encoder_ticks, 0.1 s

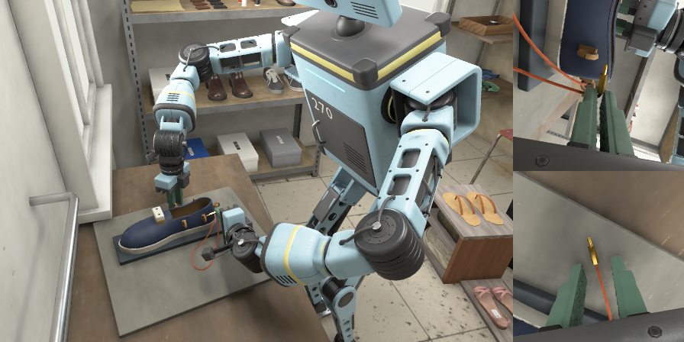R joints 106 28 -110 85 -95 65 109, 527 -160 33, 1 0 -100, -76 -65 -1, 26. L joints 89 38 -105 91 2 32 -34, 454 12 100, -2 -98 -20, 1 -20 98, 5. Torso joints 435. Base. Camera 748 771 784, -39 -73 -56, -89 45 2
3254,2371,794,3019,962,2792,3289,26,3063,2482,854,3087,2074,2415,1659,5,435,0,0,2048

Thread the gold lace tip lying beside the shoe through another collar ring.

3246,2365,796,3006,966,2788,3275,26,3063,2482,854,3086,2074,2415,1659,0,435,0,0,2048
